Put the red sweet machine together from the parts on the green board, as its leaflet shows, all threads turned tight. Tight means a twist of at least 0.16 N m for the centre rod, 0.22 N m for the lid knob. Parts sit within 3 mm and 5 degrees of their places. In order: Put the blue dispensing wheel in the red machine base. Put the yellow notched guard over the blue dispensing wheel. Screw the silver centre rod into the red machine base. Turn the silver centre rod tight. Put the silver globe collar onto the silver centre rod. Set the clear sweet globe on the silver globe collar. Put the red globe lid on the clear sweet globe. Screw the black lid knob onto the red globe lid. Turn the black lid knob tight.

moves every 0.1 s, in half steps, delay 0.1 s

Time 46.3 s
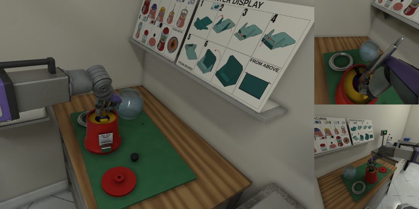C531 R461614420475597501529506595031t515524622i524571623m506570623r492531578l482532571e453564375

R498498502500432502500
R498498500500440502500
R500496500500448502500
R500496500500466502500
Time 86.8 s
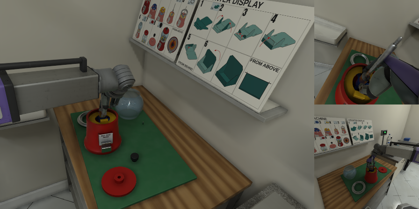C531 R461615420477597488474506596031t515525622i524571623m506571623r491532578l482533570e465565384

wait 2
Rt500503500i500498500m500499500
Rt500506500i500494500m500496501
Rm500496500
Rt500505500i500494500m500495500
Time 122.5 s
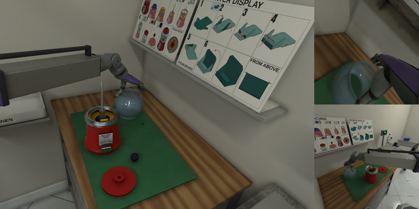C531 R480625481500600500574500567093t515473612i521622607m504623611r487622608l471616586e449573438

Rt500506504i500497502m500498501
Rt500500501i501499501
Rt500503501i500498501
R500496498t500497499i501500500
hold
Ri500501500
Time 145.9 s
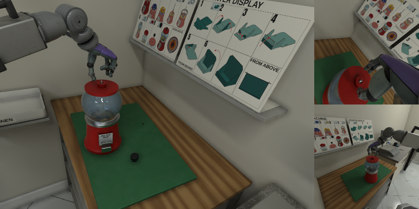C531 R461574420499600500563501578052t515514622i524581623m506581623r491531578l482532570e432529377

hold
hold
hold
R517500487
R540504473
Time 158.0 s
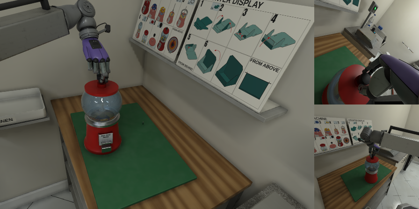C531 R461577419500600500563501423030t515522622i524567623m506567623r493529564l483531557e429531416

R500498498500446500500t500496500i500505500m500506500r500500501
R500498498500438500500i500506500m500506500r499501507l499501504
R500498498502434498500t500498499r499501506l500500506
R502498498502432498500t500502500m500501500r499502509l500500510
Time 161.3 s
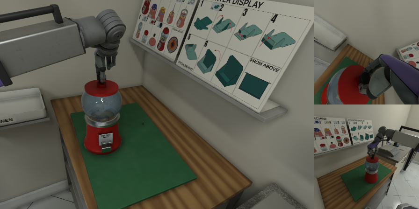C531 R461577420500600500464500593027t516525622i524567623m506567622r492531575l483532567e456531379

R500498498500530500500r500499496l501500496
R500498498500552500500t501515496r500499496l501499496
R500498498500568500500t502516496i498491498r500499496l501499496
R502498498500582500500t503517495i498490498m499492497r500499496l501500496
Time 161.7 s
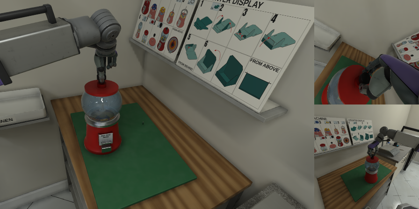C531 R461577420500600500489500599027t514525622i524566623m507566623r492530571l484531562e448532376

R502500498500594500500t503519495i498489498m499491497r500499496
R500500498500602498500t503520494r500499496
R500500496500608498500r500500496l500500498
R500500496500610498500r500500496
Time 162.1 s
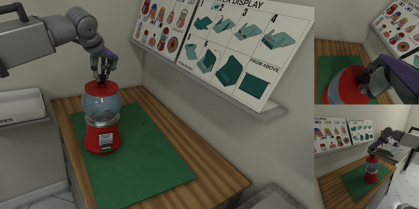C531 R461577420499600499553501585026t515525622i524566623m506566623r492529567l484531558e432532377

R500500496500612498500
R500500498498608498500
R502500496498606498500
R502500496498596498500
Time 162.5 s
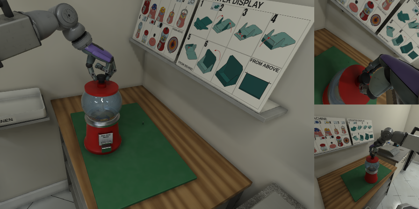C531 R461577420499600501597501524026t515525622i524566623m506566623r492529565l484531556e422532390

R500500496498588500500
R500500496498580500500
R500498496498574500500
R500498498498570500500
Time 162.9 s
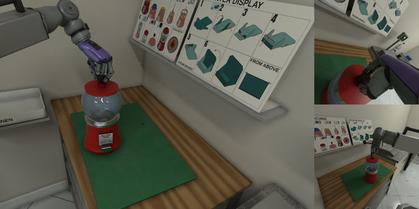C531 R461577419500600501594500465026t515525622i524566623m506566623r492529565l484531556e422531405

R500500496498568502500
R500500496498562502500
R500498496498556502500
R500498498498540500500
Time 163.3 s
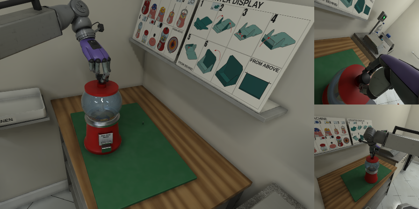C531 R461577419500600501568500427026t515525622i524566623m506566623r492529565l484531556e428531416

R500498498500520500500
Rt504519494i498488497r500500498
hold
hold
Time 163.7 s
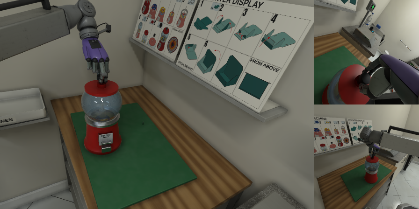C531 R461577419500600500558500418026t515525622i524566623m506566623r492528565l484531556e430531418

hold
hold
R500500496
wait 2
R500498496500498500500t502515496i499491498m500494498
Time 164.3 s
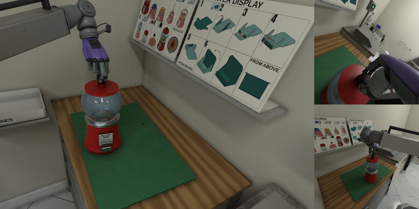C531 R461577419500600500558500418026t516525622i524566623m506566623r492528565l484531556e430531418

R500498496500494500500t501505499i500497499m500498499r500500499
R500500496500492500500t500499500i500501500m500501500r500500501
R500500496500490500500r499500500
R502498498500478500500t499500500i500501500m500501500r500500499
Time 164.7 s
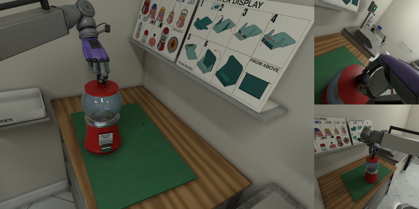C531 R461577419500600500561500421029t516523622i524568623m506567623r492528565l484531556e429531417

R502498498500462500500t499500500m500501500r500500499
R500498498500446500500t499498500i500503500m500504500
R500498498500438500500t499496499i500504500m500504500
R500498496502434500500
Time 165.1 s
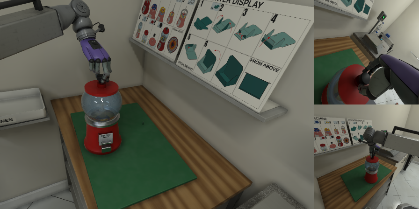C531 R461577419499600500582500442033t516522622i524570623m506569623r492528565l484531556e424531409

R502498498502432500500t500499500i500503500m500502500r500500503l500500506
R502498498502428498500t500502500m500502500l499500505
R500498498502424498500t500503500r499502508l499501509
R500498498502412500500r499502507l500501506
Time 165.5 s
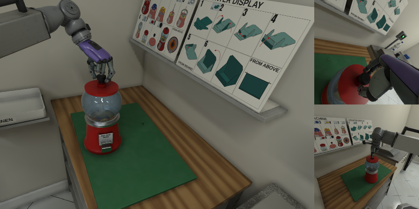C531 R461577419500600499599500488038t516520622i524573623m506573623r492528569l483530560e421532396

R500498498502402500500r499501505l500501503
R500498498502398500500r500501503l500501502
R500496498502394500500r500501503l500501502
R500496500502392500500l500501506
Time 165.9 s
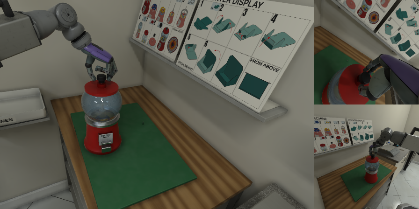C531 R461577420500600499585501553037t516521622i524574623m506573623r491530575l482532566e427532381

R500498500502392500500
R500498500502394502500l500500502
R500498500502398502500l500500501
R500496500504408502500
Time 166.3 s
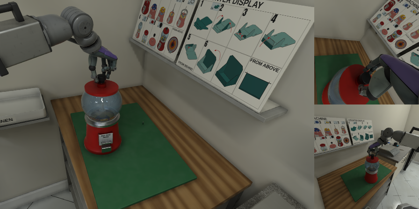C531 R461577420501600498526501597037t516521622i524574623m506573623r491531578l482532570e442532375

R500498498502418502500
R500498498500432502500
R500498498500446502500
R500496498500468502500
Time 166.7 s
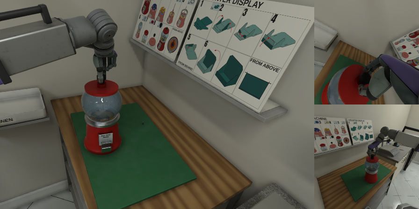C531 R461577420502600500473501596037t516521622i524574623m506573623r491531578l482532570e454531378

hold
R498498498500498502500
hold
hold
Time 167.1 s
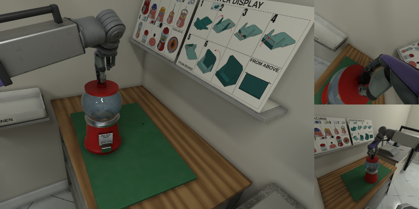C531 R461577420501600500464500593037t516521622i524574623m506573623r491531578l482532570e456531379

Rt499503500i500495500m500497500
Rt499504500i500493500m500495500
Rt500504500i500493500
Rt500499500i500493500m500495500
Ri500498500m500495500
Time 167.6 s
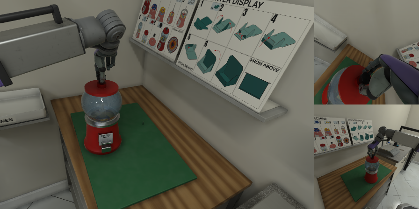C531 R461577420500600500464500593029t515524622i524568623m506569623r491531578l482532570e456531379

Rt500503499i499496499m500499499
Rt501512498i499494499m500497499r500499497l500500499
Rt501516496i499492498m500496498r500499496l501499496
R502498498500510500500m500495498r500499496l502499496
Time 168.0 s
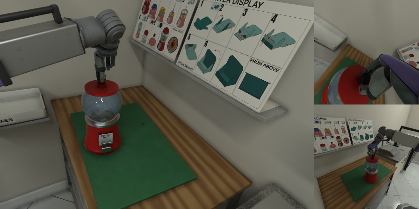C531 R461577420500600500464500593027t515524622i524566623m506568623r491531577l482532569e456531379

R502498498500530500500i498491498m500493498r500499496l502500496
R500498498500552500500i498490498r500499496l502500496
R500498498500568500500t502514496r500499496l501499496
R502498498500582500500t502515496r500499496l500499496
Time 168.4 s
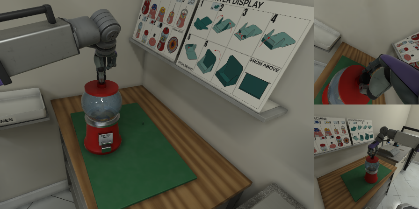C531 R461577420500600500488500599026t514525622i524566623m506567623r492530573l484531563e448532376

R502498498500594498500t503517495i498489498m500492497r500499496l500499496
R500500498500602498500t502518495m500491497r500499496
R500500496500608498500r500499496l500500498
R500500496500612498500t503519494r500500496l500501499
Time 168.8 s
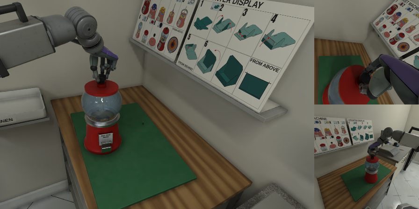C531 R461577420499600500553501585026t514525622i524565623m507567623r492528568l484530559e432532377

R500500496500612498500m499491497l500501499
R500500496500610498500
R500500496498604500500r500500497
R500500496498596500500
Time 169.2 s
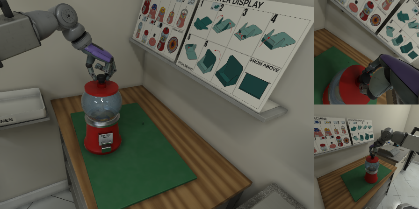C531 R461577420499600501597500524026t515525622i524565623m506567623r492528566l483531557e422532390

R500500496498586500500
R500498496498578500500
R498498496496574502500
R498498496498570502500
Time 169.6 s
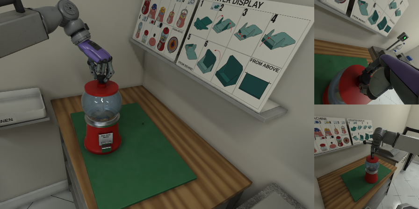C531 R461577420500600501594500465026t515525622i524565623m506567623r492528565l483531557e422531405

R498498496498568500500
R498498496498564500500
R498498496498556502500
R498498496500540502500
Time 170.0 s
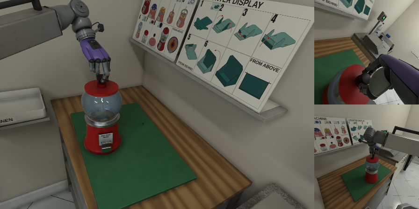C531 R461577420501600501568500427026t515525622i524566623m506567623r492528565l483531557e428531416

hold
hold
R498498498500500502500
hold
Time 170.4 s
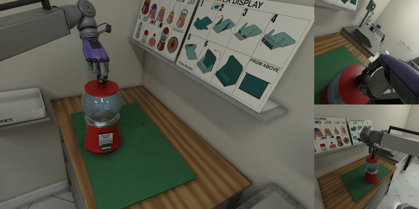C531 R461577420500600501558500418026t516525622i524566623m506566623r492528565l483531557e430531418

Rt501514496i498491498m500494498
R498498498500496500500t500505499i499497499m500498499r500500499
R498498498500492500500t500499500i500501500m500501500r500499500
R500500496500492500500r499500500
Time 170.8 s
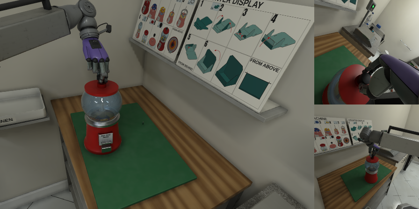C531 R461577420500600500558500419027t516525622i524567623m506568623r492528565l483531557e429531418

R500500496500488500500t500499500r500500499
R500498498500476500500t499499500i499500500m500501500r500500499
R500498498500460500500t499497500i500502500m500503500
R500498498500446500500t500496500i500504500m500505500
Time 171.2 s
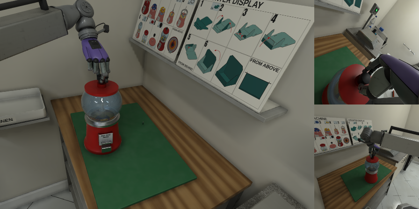C531 R461577420500600500568500427031t516523622i524569624m506569623r492528565l483531557e427531414

R500498498500438500500t500497500
R500498498502434500500t500499500m500502500r500500503l500500502
R500498498502430500500t500502500i500503500l500499506
R502498498502428500500i499502500r499502507l499501507
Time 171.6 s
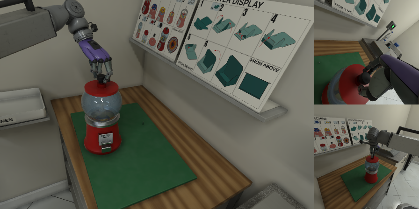C531 R461577420499600500593501463038t516520622i524572624m506573623r492528567l483531558e422532403

R502498498502422500500i499501499l500500507
R500498498502414500500t499501500r500501504l500502508
R500498498502404500500r500501503
R500498498502396498500r500501503l500501505
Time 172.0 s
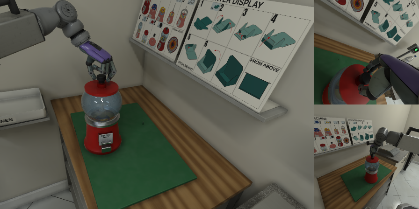C531 R461577420499600499598501519036t515522622i523573623m506573623r492530574l482531566e423532388

R502496498502394498500r500501503
R500496498502392500500
R502498498502392502500
R502498500504394502500l500501501
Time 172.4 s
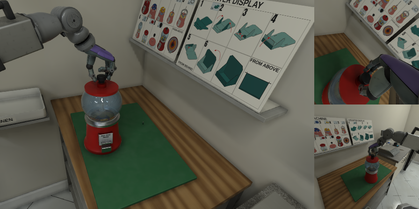C531 R461577420500600498559501581036t515522622i523574623m506573623r492531578l482532570e434532377

R502498500504398502500
R500496500502406502500
R500496498502418502500
R500498498502432502500
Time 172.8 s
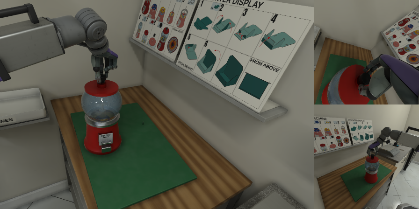C531 R461577420501600499495501600036t515522622i523574623m506573623r492531578l482532570e449532376

R500498498500448502500
R500498498500468502500
hold
hold
